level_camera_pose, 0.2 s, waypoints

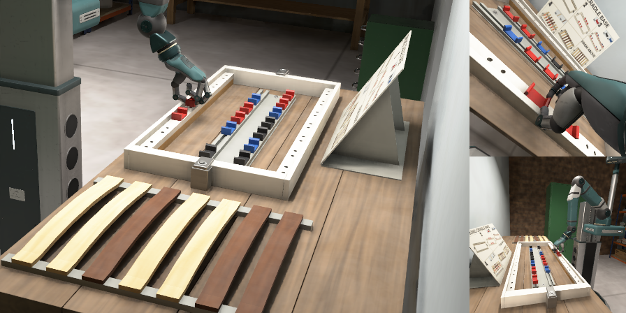R -77 603 1703, -2 100 -1, 97 1 -26, 12, tips 18 28 106, 18 65 109, 6 45 63. Base. Camera 649, 3 40 92, 100 -7 0
R481651676498600499597501474012t500500500i500500500m500500500 B500500500

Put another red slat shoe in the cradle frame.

R481651675498600499597501474024t499490502i499510499m500499505 B500500501
